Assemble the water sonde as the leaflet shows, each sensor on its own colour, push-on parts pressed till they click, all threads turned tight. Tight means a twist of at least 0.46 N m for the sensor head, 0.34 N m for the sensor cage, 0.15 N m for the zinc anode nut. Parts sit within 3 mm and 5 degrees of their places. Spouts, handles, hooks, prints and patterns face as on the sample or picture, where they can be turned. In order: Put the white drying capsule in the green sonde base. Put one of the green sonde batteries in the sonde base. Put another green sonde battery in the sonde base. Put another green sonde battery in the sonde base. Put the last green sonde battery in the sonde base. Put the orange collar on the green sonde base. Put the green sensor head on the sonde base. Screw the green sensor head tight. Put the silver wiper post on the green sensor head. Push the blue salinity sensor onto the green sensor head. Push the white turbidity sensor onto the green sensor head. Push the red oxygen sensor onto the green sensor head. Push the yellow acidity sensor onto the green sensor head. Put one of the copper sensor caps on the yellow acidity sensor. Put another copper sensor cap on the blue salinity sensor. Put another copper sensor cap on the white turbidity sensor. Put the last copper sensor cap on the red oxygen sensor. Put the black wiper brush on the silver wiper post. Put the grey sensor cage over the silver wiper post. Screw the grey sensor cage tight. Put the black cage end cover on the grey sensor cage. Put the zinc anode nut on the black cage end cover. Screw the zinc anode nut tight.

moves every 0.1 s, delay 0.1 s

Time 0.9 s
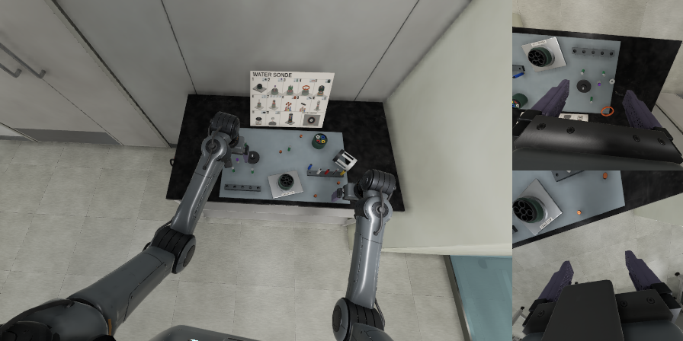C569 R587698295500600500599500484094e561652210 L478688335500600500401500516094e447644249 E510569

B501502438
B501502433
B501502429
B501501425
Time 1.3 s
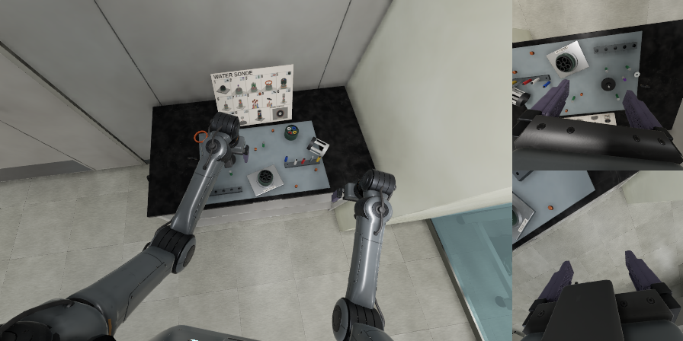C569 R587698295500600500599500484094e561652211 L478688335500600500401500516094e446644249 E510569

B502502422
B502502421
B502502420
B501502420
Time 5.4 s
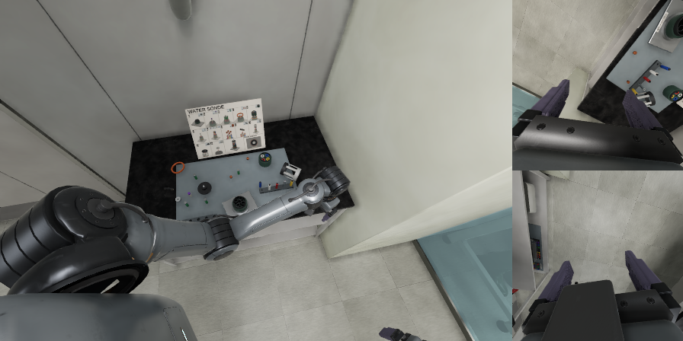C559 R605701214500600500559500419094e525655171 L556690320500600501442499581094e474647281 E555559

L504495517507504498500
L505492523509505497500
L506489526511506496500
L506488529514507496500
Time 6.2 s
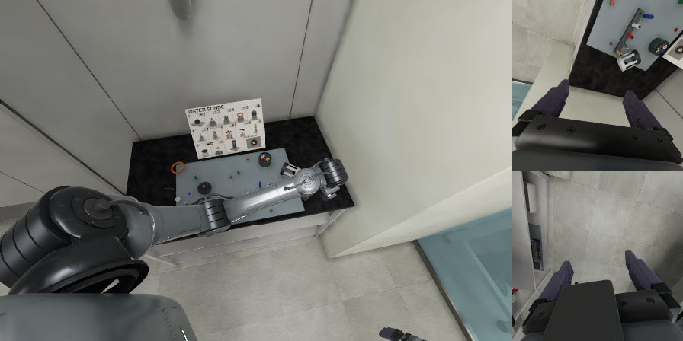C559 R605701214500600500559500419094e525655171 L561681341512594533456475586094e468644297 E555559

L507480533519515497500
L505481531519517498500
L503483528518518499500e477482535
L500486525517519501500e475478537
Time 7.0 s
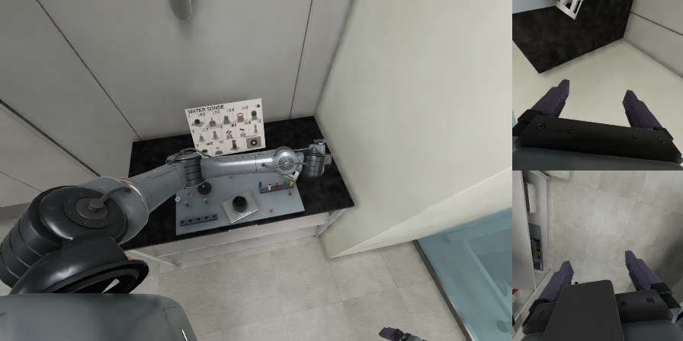C559 R605701214500600500559500419094e525655171 L561668366541567562502431573094e449628326 E555559

L463518519508519511500e463468523
L453524519505519513500e462467520
L444526518502517514500e462465517
L436526517500515515500e462464513
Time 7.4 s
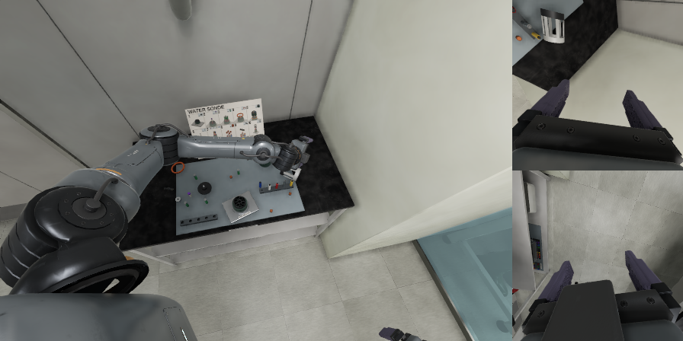C559 R605701214500600500559500419094e525655171 L546675374548567557534426558094e433615337 E555559

L429526515498513516500e463464509
L422524512496511516500e464463505
L417521509494509516500e465462502
L414517506492507515500e466464498
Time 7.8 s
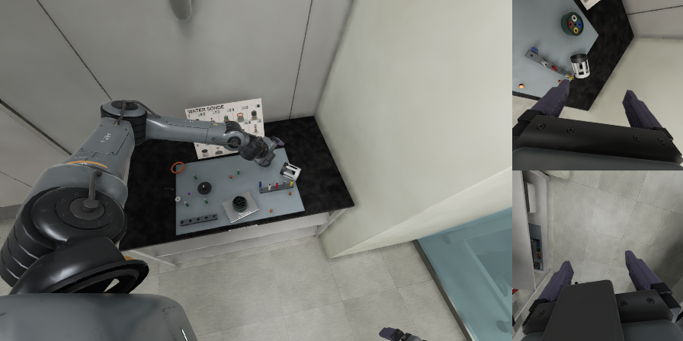C559 R605701214500600500559500419094e525655171 L514687380541579545562439550094e416598341 E555559

L413513502491504514500e467465495
L411509497490503514500e470465493
L415504494490501513500
L419500491490499511500
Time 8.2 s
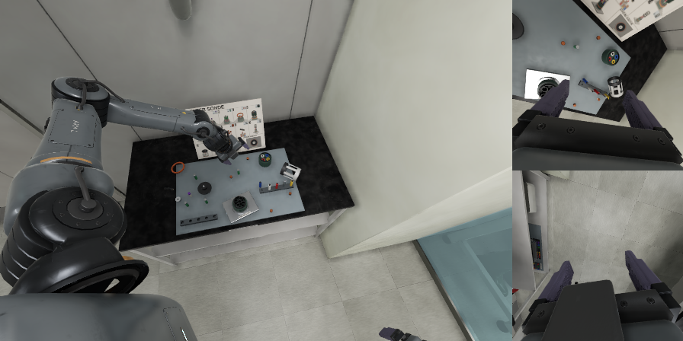C559 R605701214500600500559500419094e525655171 L475693381526591531577461551094e401582339 E555559

L424497487490498510500
L430495485490497509500
L437493483490496507500e482478487
L444492482491496506500e483482486
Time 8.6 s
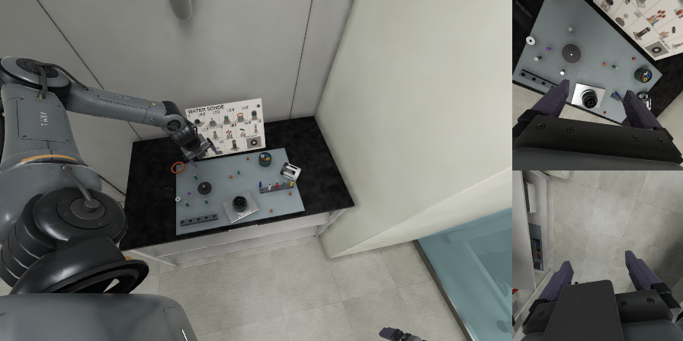C559 R605701214500600500559500419094e525655171 L440691375510598517580482558094e391569333 E555559

L453492483492496505500e487484488
L460492484493497504500e489485489
L468493486494497503500e490489490
L476494489496497502500
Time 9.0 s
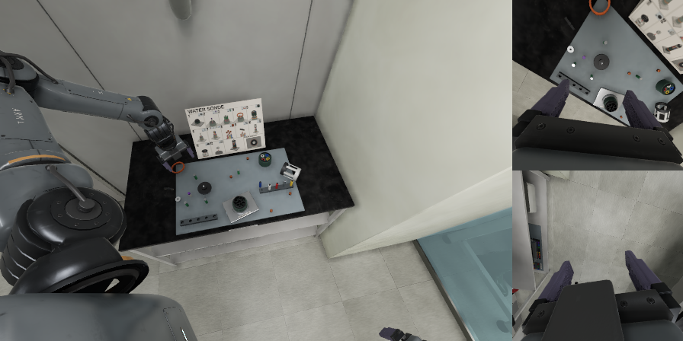C559 R605701214500600500559500419094e525655171 L419688367502600505577495563094e385561328 E555559

L483496492497498501500
L490498495498499501500
hold
L500500500
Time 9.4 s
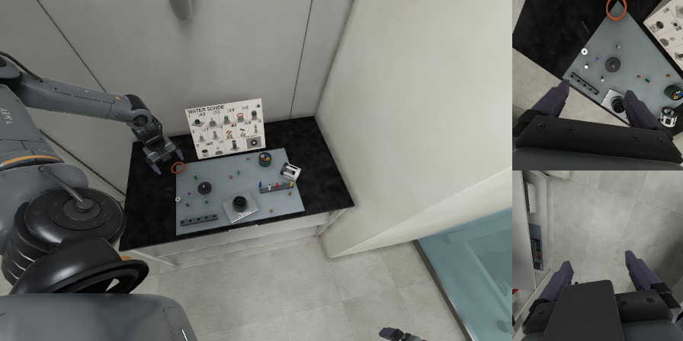C559 R605701214500600500559500419094e525655171 L410686364500600500575500566094e382558325 E555559

hold
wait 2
R500502500 L500502500
R500507500e500507500 L500506500e500507500
R500512500e500514500 L500512500e499513499
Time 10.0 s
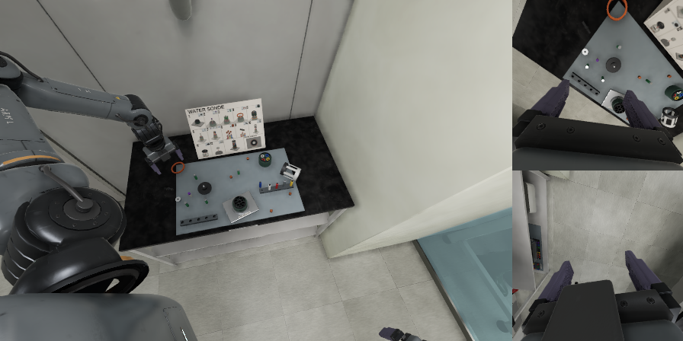C559 R605702214500600500559500419094e525655171 L410686364500600500575500566094e382558325 E555559

R500516500e500519500 L500517499e499517499
R500520500e500520500 L500520500e500520500
R500524500e500521500 L500524500e501523502
R500526500e499521500 L500526500e502524502
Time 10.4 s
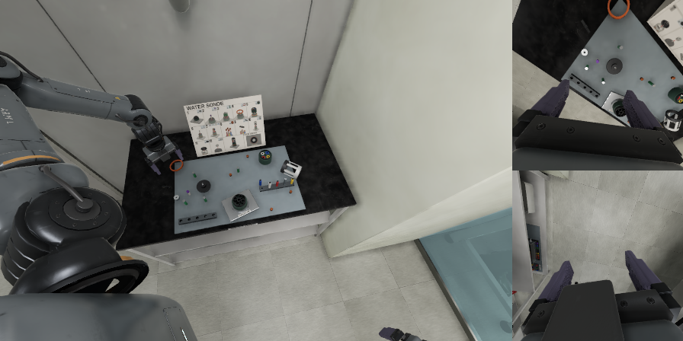C559 R605702214500600500559500419094e525656171 L410686364500600500575500566094e383560325 E555559

R500523500e500521500 L500523500e501522501
R500521500e500521500 L500520500e500520500
R500520500e500521500 L500520500e500520500
R500520500e500520500 L500521500e500521500
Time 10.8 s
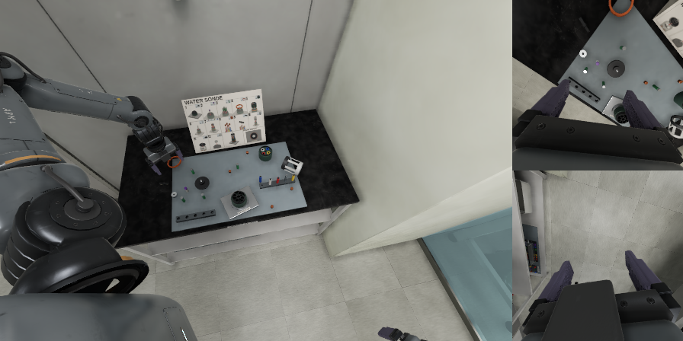C559 R605703214500600500559500419094e525655171 L410687364500600500575500566094e383559326 E555559

R500521500e500520500 L500521500e500521500
R500520500e500520500 L500519500e500520500
R500520500e500520500 L500520500e500520500
R500519500e500520500 L500519500e500520500
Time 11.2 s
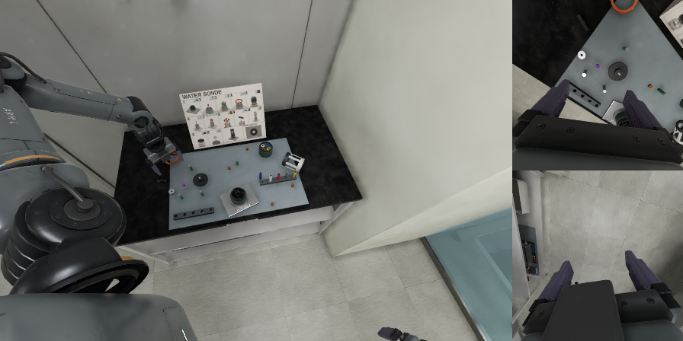C559 R605703214500600500559500419094e525656171 L410687364500600500575500566094e383560326 E555559

R500519500e500520500 L501520500e500520500
R500520500e500520500 L500520500e500520500
R500521500e500520500 L500520500e500520500
R500520500e500520500 L500519500e500520500
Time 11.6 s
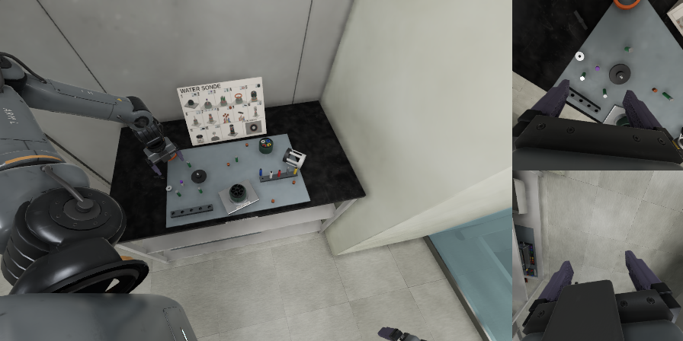C559 R605703214500600500559500419094e525655171 L410688364500600500575500566094e383559326 E555559

R500519500e500520500 L500519500e500520500
R500519500e500520500 L500519500e500520500
R500520500e500520500 L500520500e500520500
R500520500e500520500 L500520500e500520500
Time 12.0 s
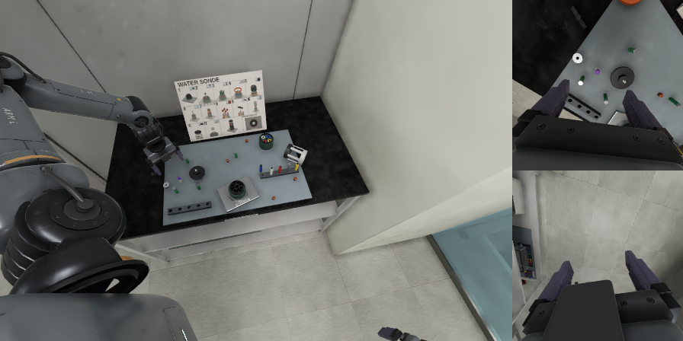C559 R605703214500600500559500419094e525655171 L410687364500600500575500566094e383559326 E555559

R500519500e500520500 L500520500e500520500
R500517500e500520500 L500517500e499518499
R500513500e501519500 L500512500e498515497
R500507500e501512500 L500507500e498510498
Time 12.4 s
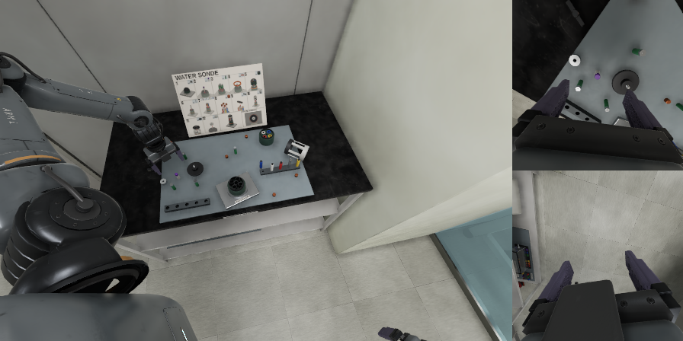C559 R605702214500600500559500419094e525655171 L410687364500600500575500566094e383559326 E555559

L500503500
hold
hold
hold
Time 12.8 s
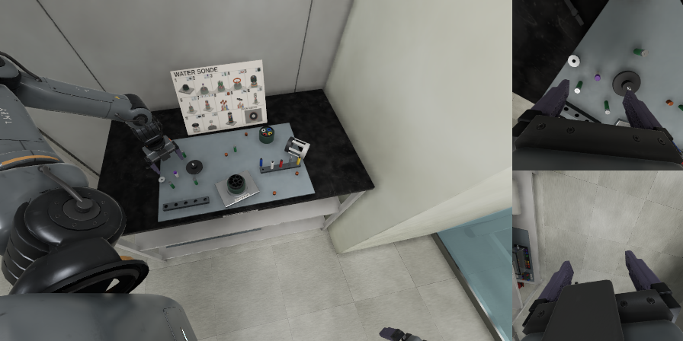C559 R605701214500600500559500419094e525655171 L411686364500600500575500566094e382558325 E555559

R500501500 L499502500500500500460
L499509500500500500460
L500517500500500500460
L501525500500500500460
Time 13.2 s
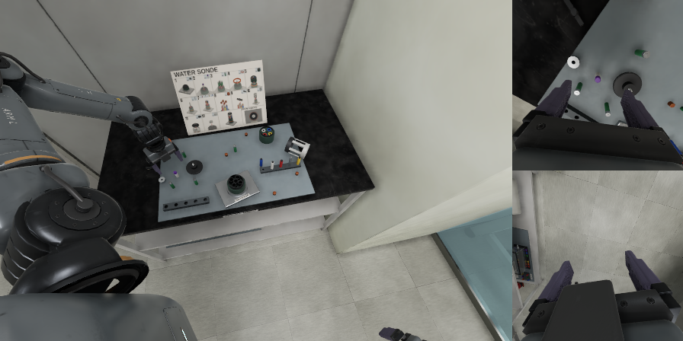C559 R605701214500600500559500419094e525655171 L410688364500600500575500566080e383559325 E555559

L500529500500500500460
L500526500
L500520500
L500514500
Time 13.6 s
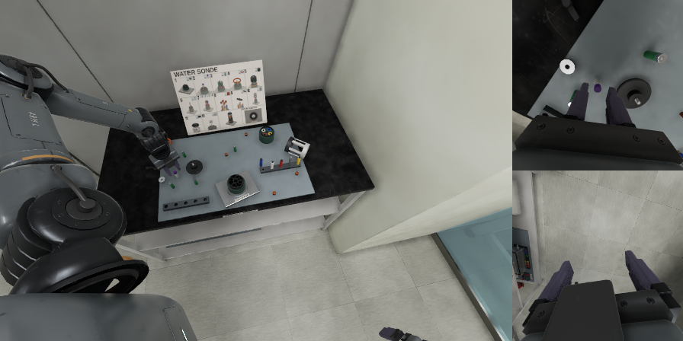C559 R605701214500600500559500419094e525655171 L410700364500600500575500566033e387566330 E555559

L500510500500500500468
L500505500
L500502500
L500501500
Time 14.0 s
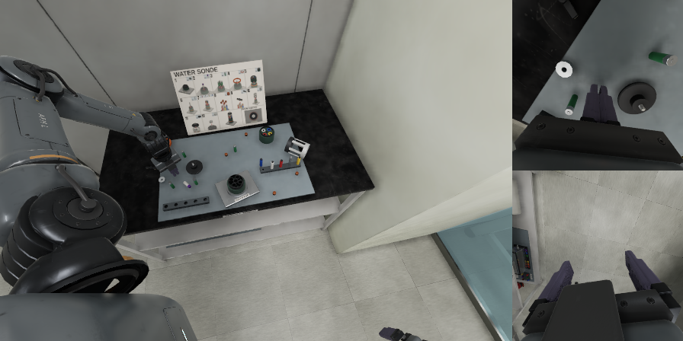C559 R605701214500600500559500419094e525655171 L410703364500600500575500566000e389569332 E555559

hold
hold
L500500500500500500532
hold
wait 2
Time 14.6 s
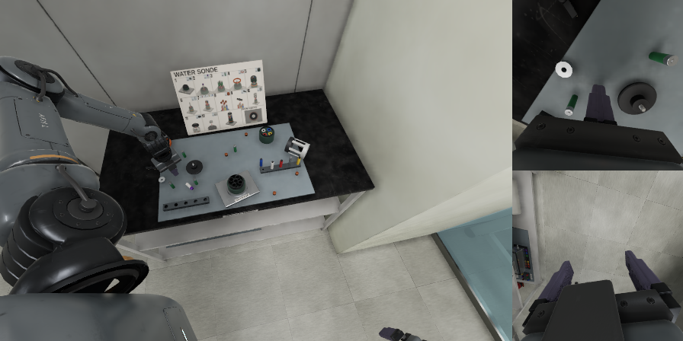C559 R605701214500600500559500419094e525655171 L410703364500600500575500566000e389569332 E555559

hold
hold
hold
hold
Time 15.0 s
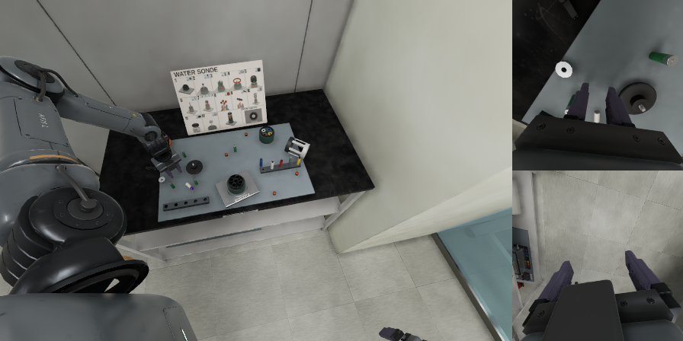C559 R605701214500600500559500419094e525655171 L410703364500600500575500566032e389569332 E555559

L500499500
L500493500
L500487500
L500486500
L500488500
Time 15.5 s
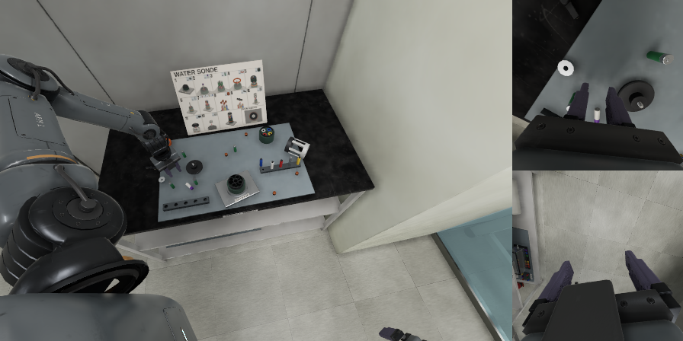C559 R605701214500600500559500419094e525655171 L410700363500600500575500566032e387567331 E555559

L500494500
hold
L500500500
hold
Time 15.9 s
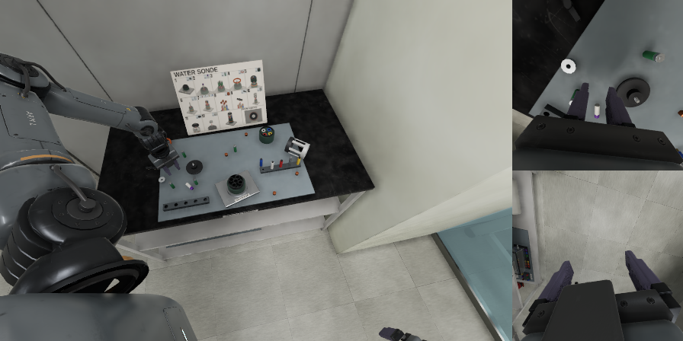C559 R605701214500600500559500419094e525655171 L410697364500600500575500566032e386565330 E555559

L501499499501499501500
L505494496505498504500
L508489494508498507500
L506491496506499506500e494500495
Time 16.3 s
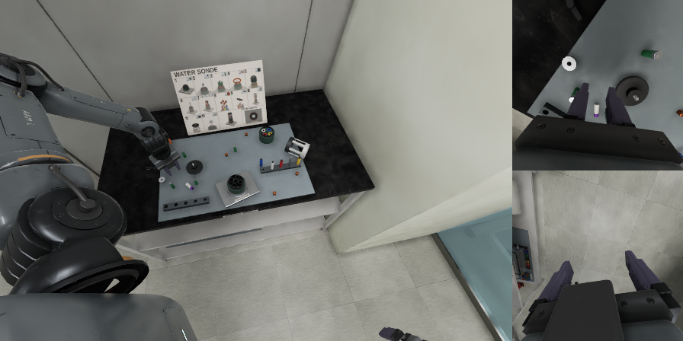C559 R605701214500600500559500419094e525655171 L412695362496600505574500567032e386564329 E555559

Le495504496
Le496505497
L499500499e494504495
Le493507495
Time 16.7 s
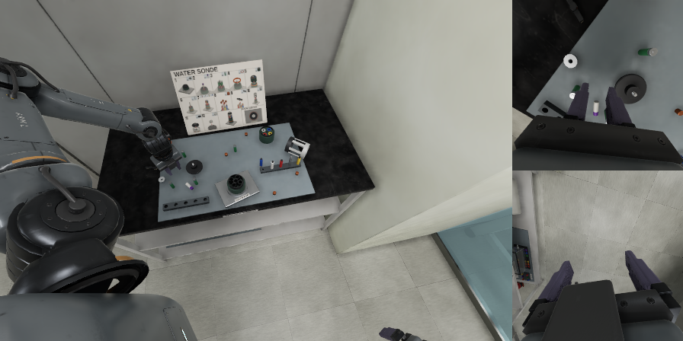C559 R605701214500600500559500419094e525655171 L413693362492599508573500568032e384564327 E555559

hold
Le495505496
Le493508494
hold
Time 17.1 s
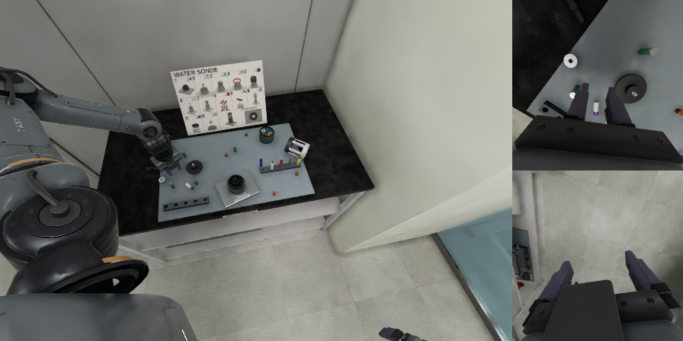C559 R605701214500600500559500419094e525655171 L413694362492599508573500568032e381568325 E555559

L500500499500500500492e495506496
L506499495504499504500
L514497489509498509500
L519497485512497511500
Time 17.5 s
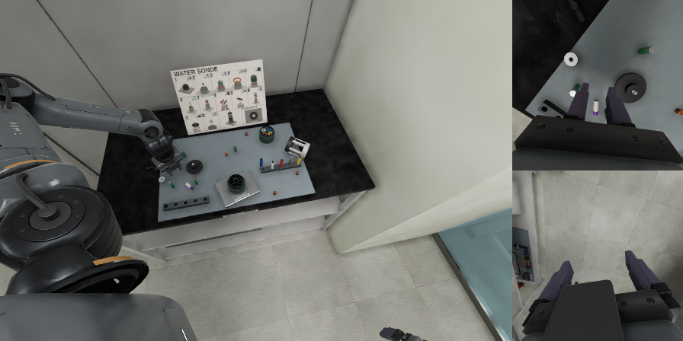C559 R604701214500600500559500419094e525655171 L414693360488598513573500569032e380569324 E555559

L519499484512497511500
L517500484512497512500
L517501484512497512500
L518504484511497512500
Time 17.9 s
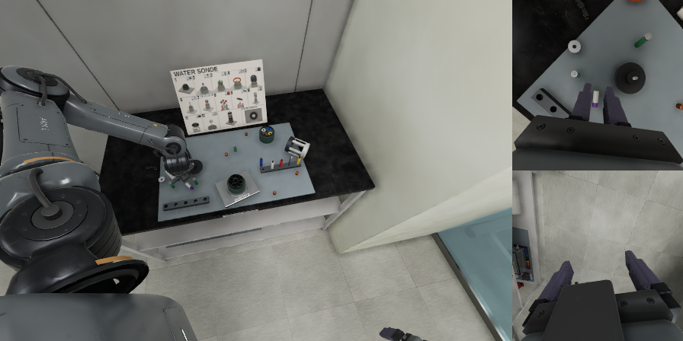C559 R605701214500600500559500419094e525655171 L422692353470591529569500572024e389573332 E555559

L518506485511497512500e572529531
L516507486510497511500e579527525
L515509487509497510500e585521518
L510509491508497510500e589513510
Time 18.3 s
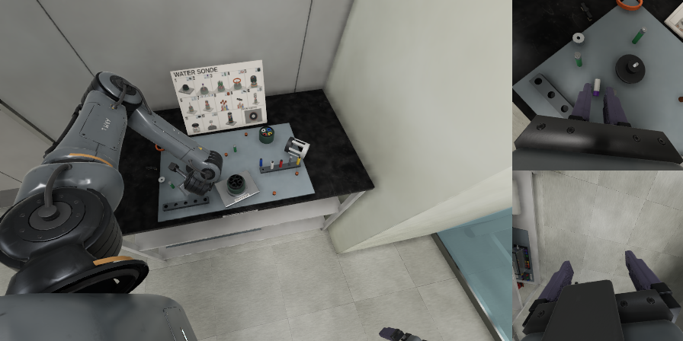C559 R605701214500600500559500419094e525655171 L430696346454579541567500574024e417585345 E555559

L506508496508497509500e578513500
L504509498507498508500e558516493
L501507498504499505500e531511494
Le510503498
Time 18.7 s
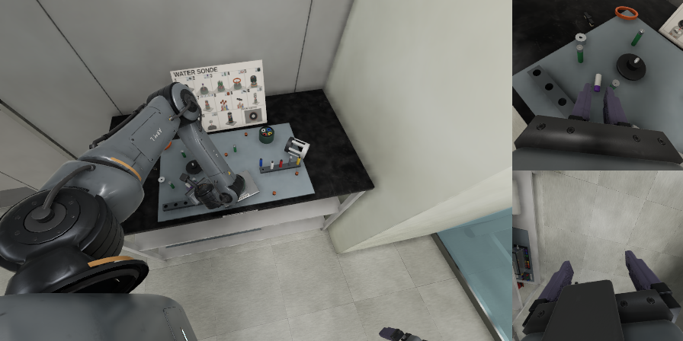C559 R605701214500600500559500419094e525655171 L433700344444567548565500576024e450592346 E555559

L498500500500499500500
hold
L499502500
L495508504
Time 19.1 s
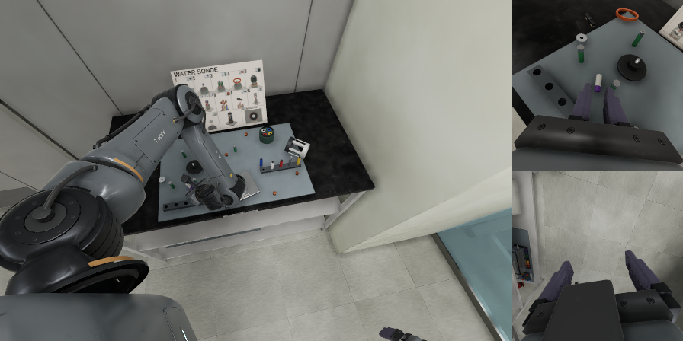C559 R605701214500600500559500419094e525655171 L433700344443567548564500577024e453593346 E555559

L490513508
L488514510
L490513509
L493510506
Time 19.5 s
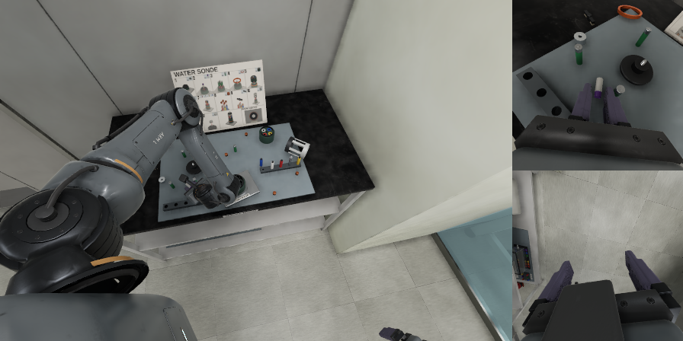C559 R605701214500600500559500419094e525655171 L429705348443567548564500577024e450595345 E555559

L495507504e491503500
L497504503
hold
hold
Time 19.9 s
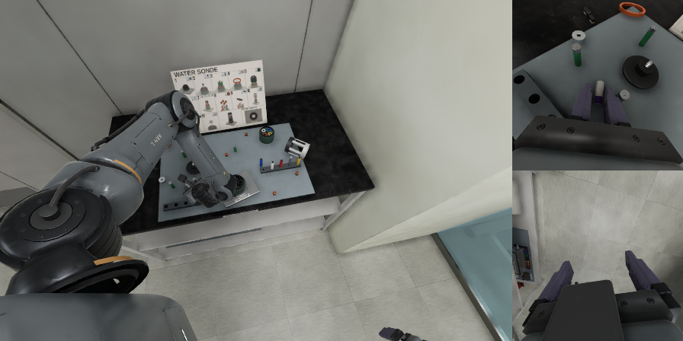C559 R605701214500600500559500419094e525655171 L426708349443567548564500577024e448597345 E555559

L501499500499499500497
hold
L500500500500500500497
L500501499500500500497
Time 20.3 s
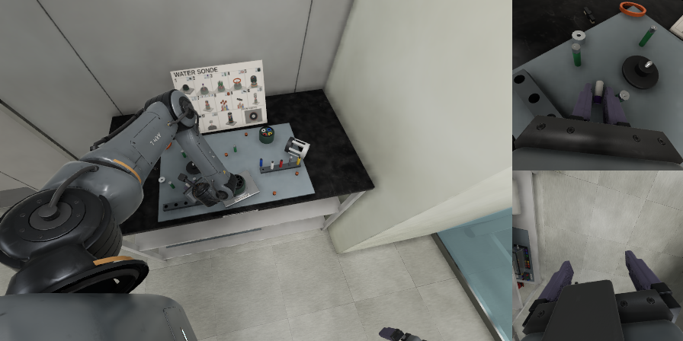C559 R605701214500600500559500419094e525655171 L427708350443567547564500577021e447596345 E555559

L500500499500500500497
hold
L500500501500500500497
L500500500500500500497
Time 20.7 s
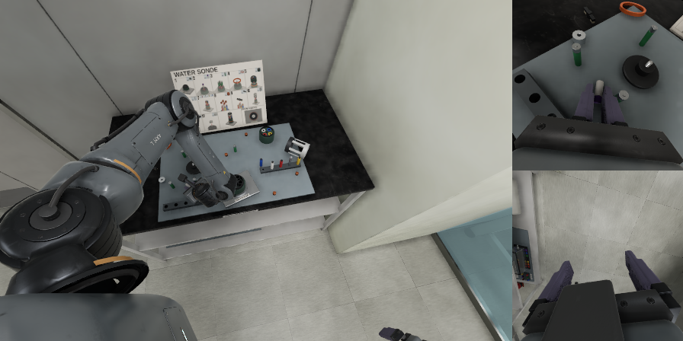C559 R605701214500600500559500419094e525655171 L427708349443567547564500577018e447596345 E555559

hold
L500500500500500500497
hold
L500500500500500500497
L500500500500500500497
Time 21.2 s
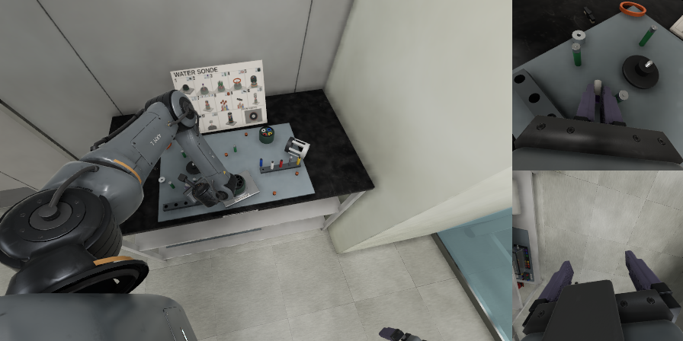C559 R605701214500600500559500419094e525655171 L427708349443567547564500577015e447596345 E555559

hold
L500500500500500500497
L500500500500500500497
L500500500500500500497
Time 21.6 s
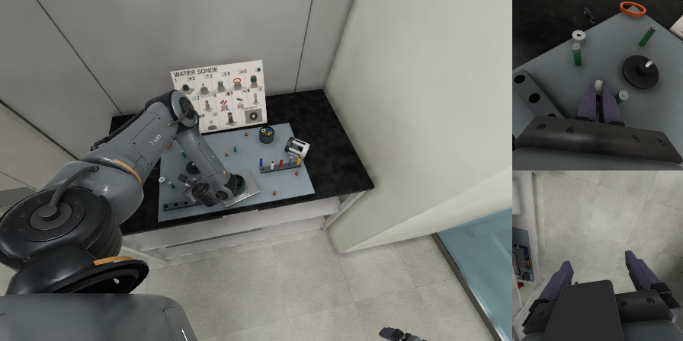C559 R605701214500600500559500419094e525655171 L427708349443567547564500577013e447596345 E555559

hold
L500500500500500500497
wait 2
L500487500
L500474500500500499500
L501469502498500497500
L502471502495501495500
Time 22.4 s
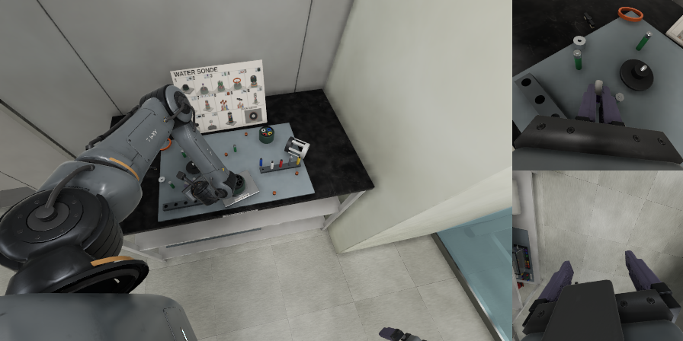C559 R605701214500600500559500419094e525655171 L427700349444568547564500577013e441589347 E555559

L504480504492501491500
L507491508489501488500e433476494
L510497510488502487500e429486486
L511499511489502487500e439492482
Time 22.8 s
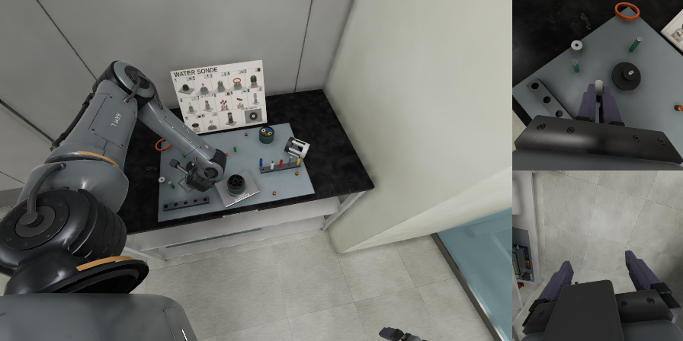C559 R605701214500600500559500419094e525655171 L429693351454580539565501576013e422580347 E555559

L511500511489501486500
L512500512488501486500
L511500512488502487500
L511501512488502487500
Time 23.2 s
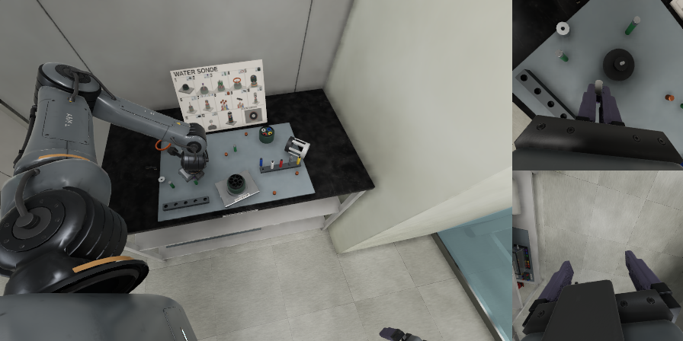C559 R605701214500600500559500419094e525655171 L434692357475594522566501575013e397576337 E555559

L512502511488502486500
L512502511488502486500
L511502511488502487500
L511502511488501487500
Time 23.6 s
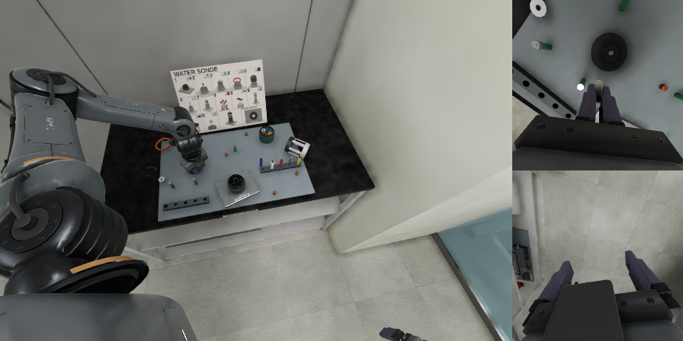C559 R605701214500600500559500419094e525655171 L439693361493600506569500573013e392575334 E555559

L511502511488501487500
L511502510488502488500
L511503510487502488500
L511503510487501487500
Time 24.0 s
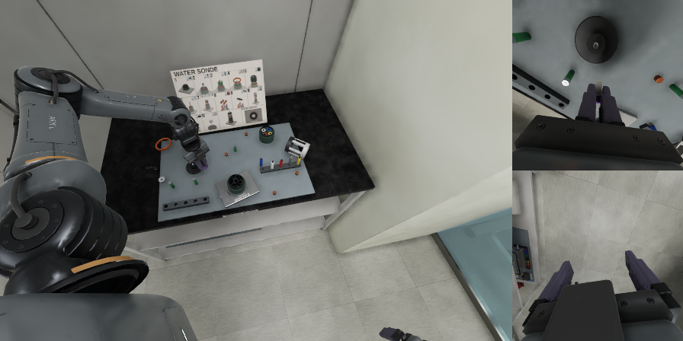C559 R605701214500600500559500419094e525655171 L444694367514598485571500571013e397576337 E555559

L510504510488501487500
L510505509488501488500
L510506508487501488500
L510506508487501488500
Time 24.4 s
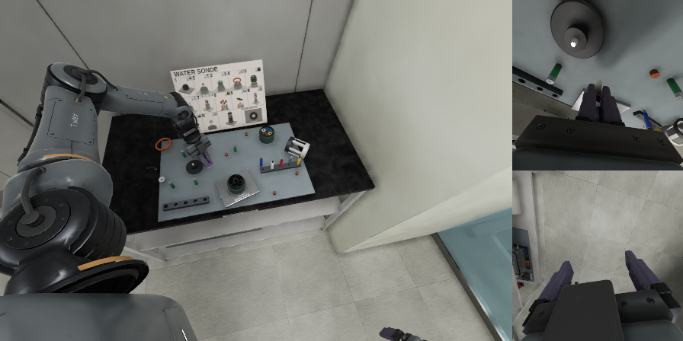C559 R605701214500600500559500419094e525655171 L449696372532589467572500570013e409580343 E555559

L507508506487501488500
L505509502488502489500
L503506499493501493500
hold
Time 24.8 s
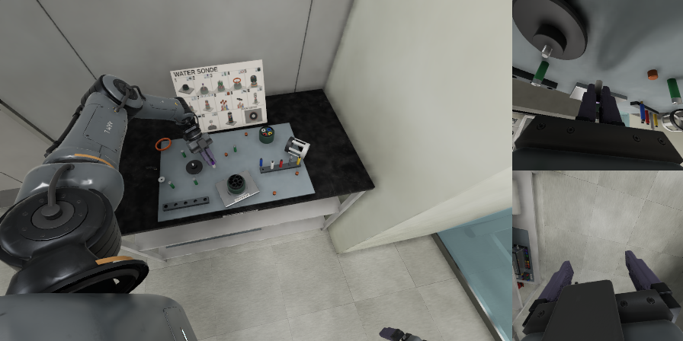C559 R605701214500600500559500419094e525655171 L451699374544576452573500568013e418589344 E555559

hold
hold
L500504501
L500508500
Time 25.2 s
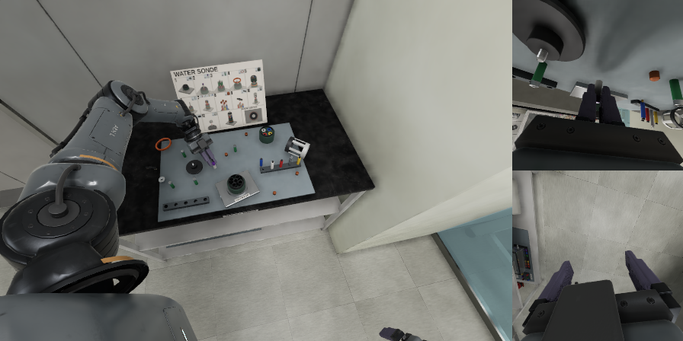C559 R605701214500600500559500419094e525655171 L452700374546574451573500568013e419591344 E555559

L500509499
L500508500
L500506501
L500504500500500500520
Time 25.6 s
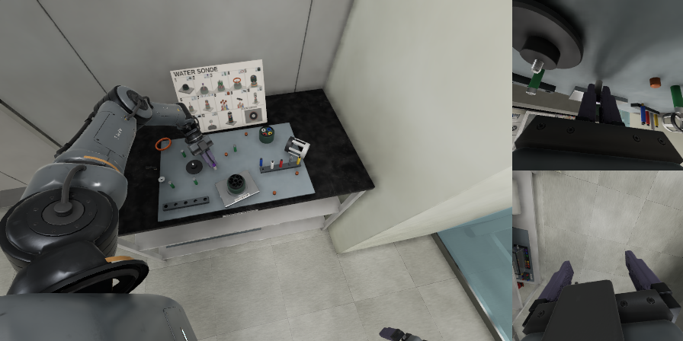C559 R605701214500600500559500419094e525655171 L452703374546574451573500568013e420594344 E555559

L500502500
hold
hold
hold
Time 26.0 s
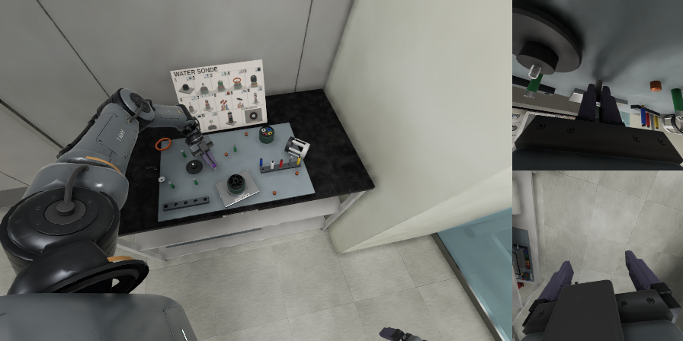C559 R605701214500600500559500419094e525655171 L452704374546574451573500568023e421595343 E555559

hold
L500500500501500501500
L501499500505500505500
L501498500510500509500
